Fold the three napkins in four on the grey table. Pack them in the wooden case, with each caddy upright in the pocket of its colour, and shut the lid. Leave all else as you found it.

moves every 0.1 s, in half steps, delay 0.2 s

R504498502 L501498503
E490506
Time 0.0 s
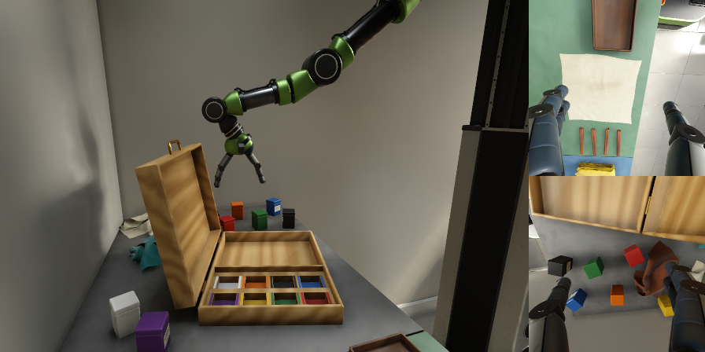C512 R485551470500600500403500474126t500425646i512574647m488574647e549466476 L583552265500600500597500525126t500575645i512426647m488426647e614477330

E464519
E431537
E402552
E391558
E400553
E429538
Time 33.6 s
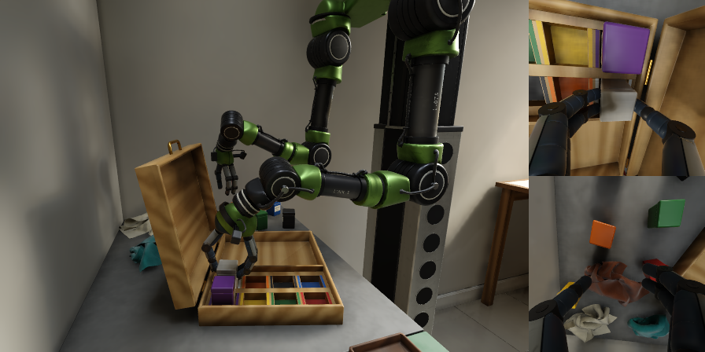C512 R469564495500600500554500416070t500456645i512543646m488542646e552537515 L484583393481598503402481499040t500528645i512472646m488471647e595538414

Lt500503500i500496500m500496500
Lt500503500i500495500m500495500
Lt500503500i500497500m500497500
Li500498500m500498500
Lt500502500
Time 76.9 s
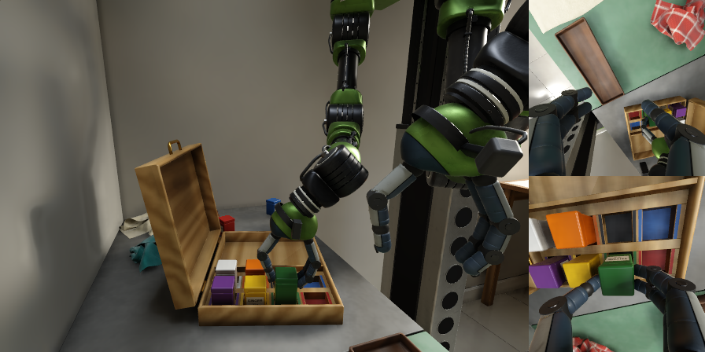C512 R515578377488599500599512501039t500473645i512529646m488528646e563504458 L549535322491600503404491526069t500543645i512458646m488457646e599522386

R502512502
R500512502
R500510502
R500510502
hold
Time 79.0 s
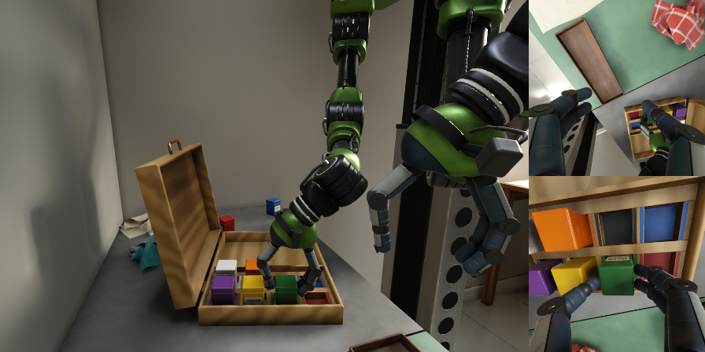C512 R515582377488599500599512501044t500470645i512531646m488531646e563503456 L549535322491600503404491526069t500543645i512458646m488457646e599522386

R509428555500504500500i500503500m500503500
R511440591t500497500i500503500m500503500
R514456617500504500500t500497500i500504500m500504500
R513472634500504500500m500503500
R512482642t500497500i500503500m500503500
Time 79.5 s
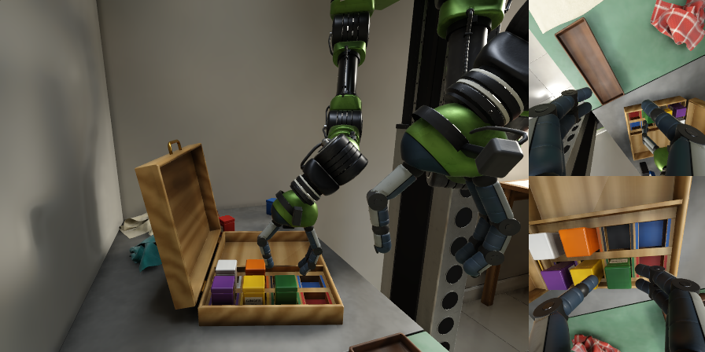C512 R516572383488599500599512500052t500465645i512534646m488534646e565510465 L549535322491600503404491526069t500543645i512458646m488457646e599522386

R512488644500504500500i500502500
R514492644t500497500i500503500m500503500
R514494644500504500500t500498500i500502500m500502500
R514496642502504500500
R514498642
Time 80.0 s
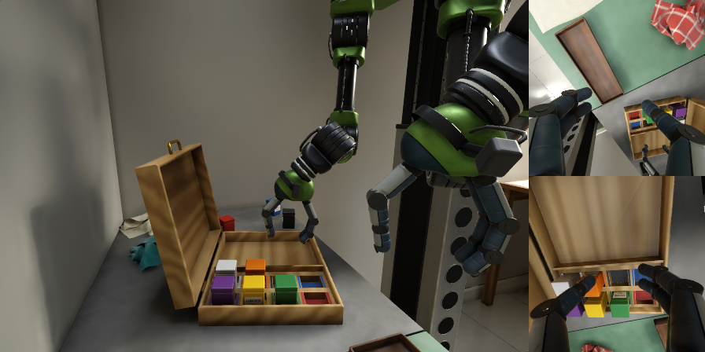C512 R519568409488599499599512497059t500461645i512537646m488538646e571521490 L549535322491600503404491526069t500543645i512458646m488457646e599522386

R516500641502504500500
R516502641
R518502641
R518502641500502500500
R518502641
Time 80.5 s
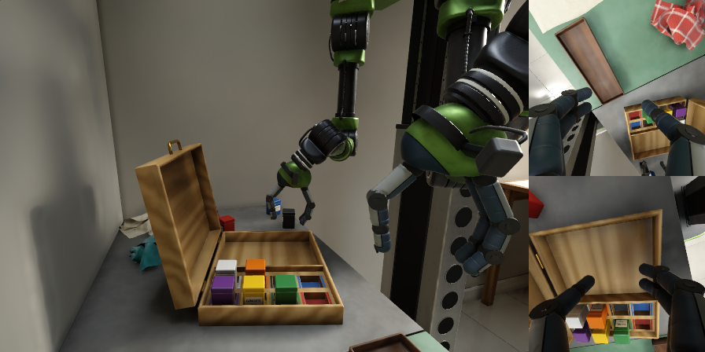C512 R521568436488599500599512495062t500460645i512539646m488539646e580525514 L549535322491600503404491526069t500543645i512458646m488457646e599522386

R516502641500504502500
R516504641
R516512639
R513522636502502500500
R511546622502502500500
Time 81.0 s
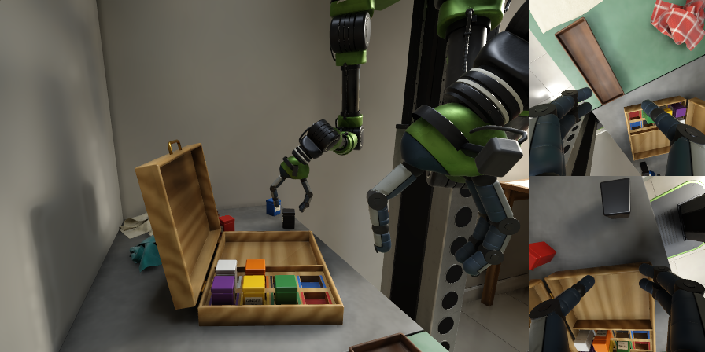C512 R525568463488599500599512493062t500460645i512539646m488539646e593522536 L549535322491600503404491526069t500543645i512458646m488457646e599522386

R507568602
R506580570
R503574542
R501552520
R501528508
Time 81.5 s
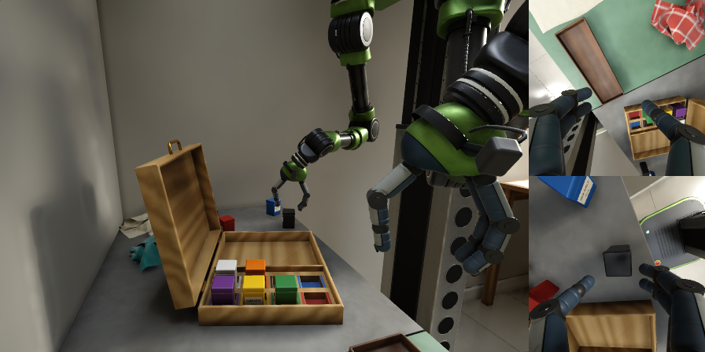C512 R527578485489599501599512492062t500460645i512539646m488539646e610515545 L549535322491600503404491526069t500543645i512458646m488457646e599522386

hold
hold
hold
hold
Rt500505500i500495500m500495500
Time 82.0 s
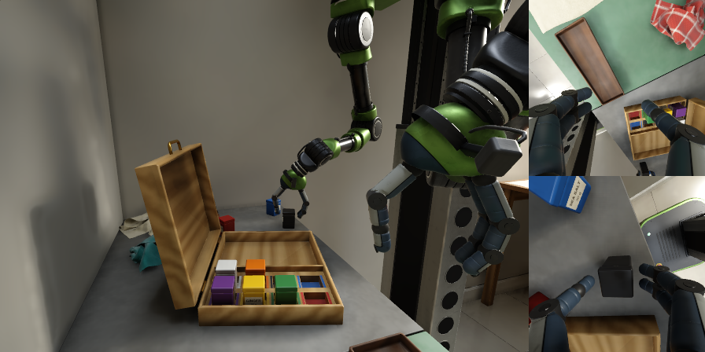C512 R527584487488599501599512492062t500460645i512539646m488539646e611514545 L549535322491600503404491526069t500543645i512458646m488457646e599522386

hold
Rt500505500i500495500m500495500
Rt500505500i500495500m500495500
Rt500505500i500495500m500495500
Rt500505500i500495500m500495500
Rt500505500i500495500m500495500
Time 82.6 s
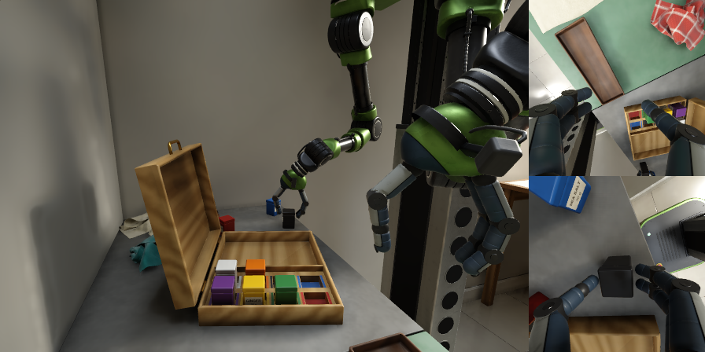C512 R527584487488599501599512492051t500465646i512533646m488534646e611514545 L549535322491600503404491526069t500543645i512458646m488457646e599522386

Rt500505500i500495500m500495500
Rt500501500i500499500m500495500
Rt500503499i500498499m500498499
Rt500507498i500495499m500496499
Rt500512497i500492498m500493498
Rm500492498
Ri500491498m500491498
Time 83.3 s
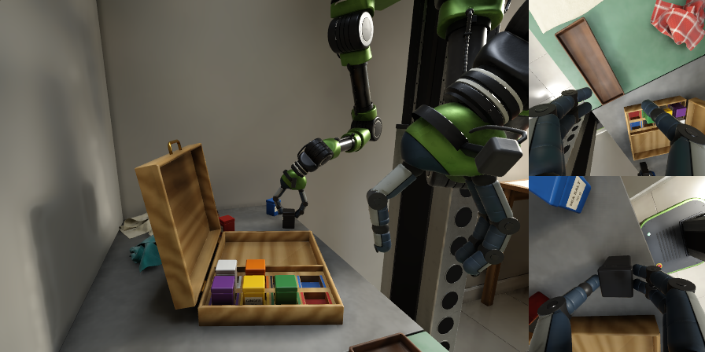C512 R527584487488599501599512492041t500471645i512529646m488528646e611514545 L549535322491600503404491526069t500543645i512458646m488457646e599522386

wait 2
R500480500
R502456498
R502422487
R504400473
R500400441498498500500
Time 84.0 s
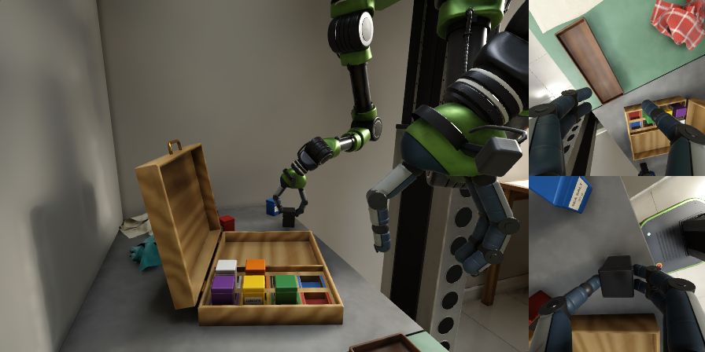C512 R527582487488599501599512492039t500472645i512528646m488528646e611514545 L549535322491600503404491526069t500543645i512458646m488457646e599522386

R495412414500496500500
R491438388500496500500
R486460372500496500500
R485478365
R483486363500496500500
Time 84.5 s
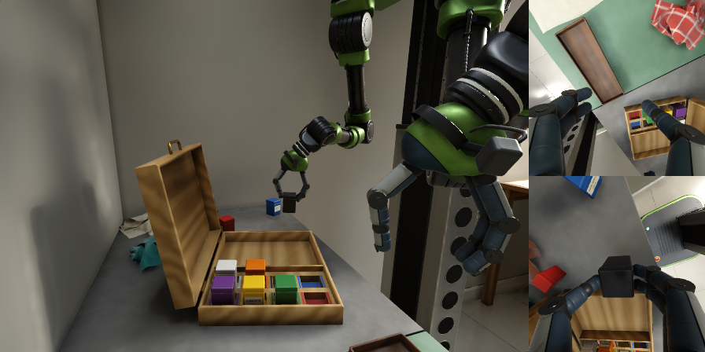C512 R526565476487599501599513494039t500472645i512528646m488528646e602518543 L549535323491600503404491526069t500543645i512458646m488457646e599522386

R483490363
R481492363
R481494363498496500500
R481496363
R485496363
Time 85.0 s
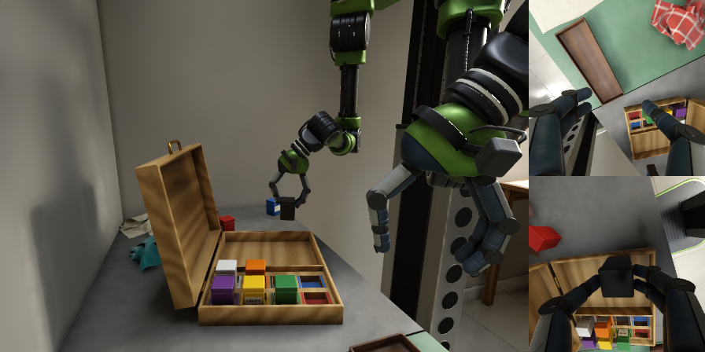C512 R522562449487599501599513496039t500472645i512528646m488528646e585524524 L549535322491600503404491526069t500543645i512458646m488457646e599522386

R489498362498496498500
R495500363
R497502363500496500500
R499506364500496500500
R498512367
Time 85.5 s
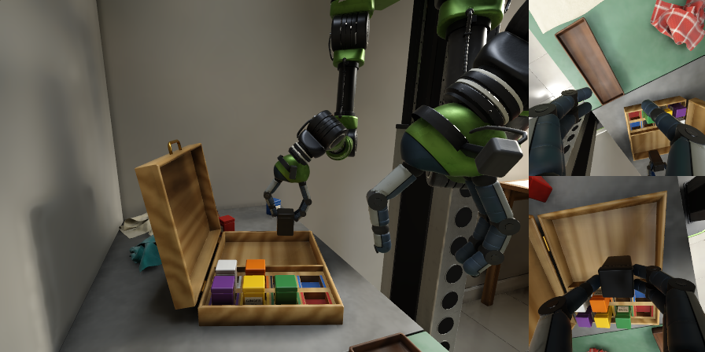C512 R518562422488599500599512498039t500472645i512528646m488528646e574524500 L549535322491600503404491526069t500543645i512458646m488457646e599522386

R492536384498496500500
R486560407
R486574442
R489572469
R494552491
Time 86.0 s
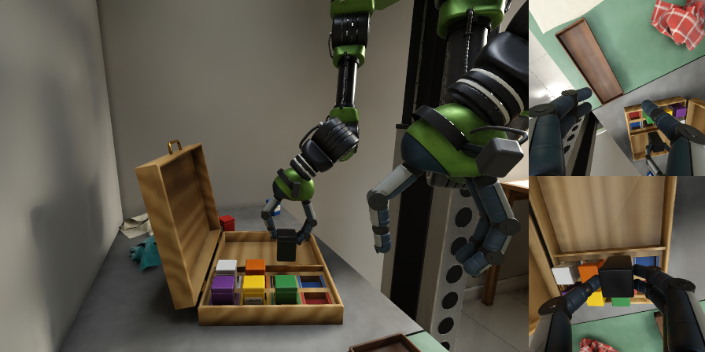C512 R517567397488599501599512500039t500472645i512528646m488528646e568517479 L549535322491600503404491526069t500543645i512458646m488457646e599522386

hold
hold
R500502502
hold
hold
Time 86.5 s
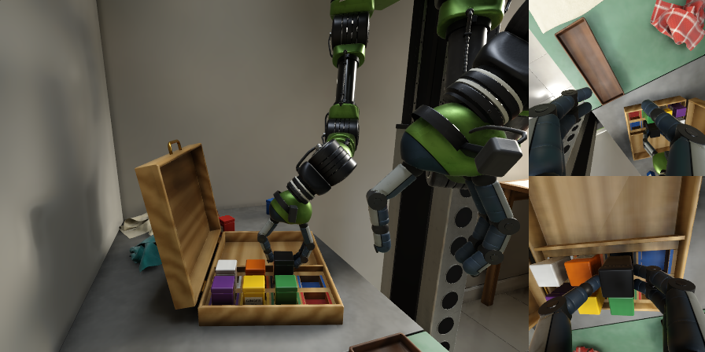C512 R515577393488599500599512501039t500472645i512528646m488528646e567515475 L549535322491600503404491526069t500543645i512458646m488457646e599522386

hold
R501500504
R501502506
R501506506
R503510506
R503512504
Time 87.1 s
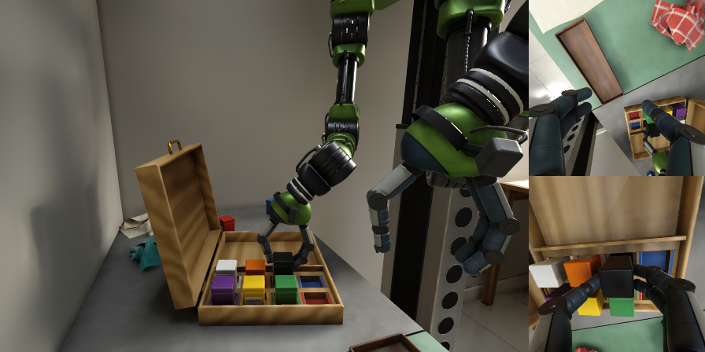C512 R515577393488599500599512501039t500472645i512528646m488528646e567516475 L549535322491600503404491526069t500543645i512458646m488457646e599522386

R502514502
R500498502
hold
hold
hold
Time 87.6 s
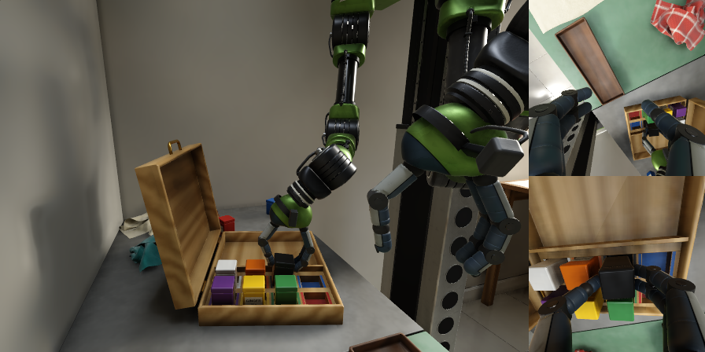C512 R515579393488599500599512501039t500472645i512528646m488528646e567516475 L549535322491600503404491526069t500543645i512458646m488457646e599522386

hold
R503496504
hold
R503494504
R500492502500498498500
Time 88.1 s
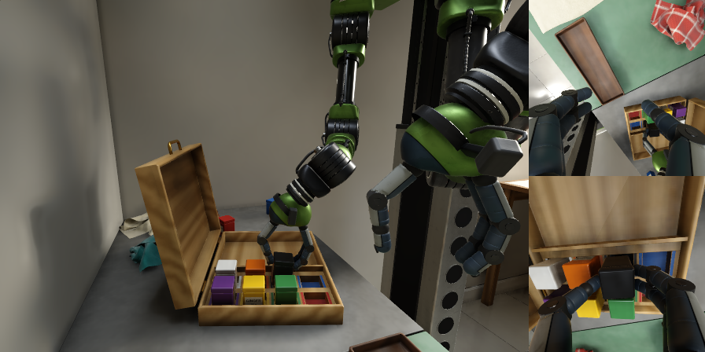C512 R515578393488599500599512501039t500472645i512528646m488528646e567516475 L549535322491600503404491526069t500543645i512458646m488457646e599522386

R500490502499498496500
R501490504497498492500
R503492506496498489500
R501494508496498487500
R501498506496498487500
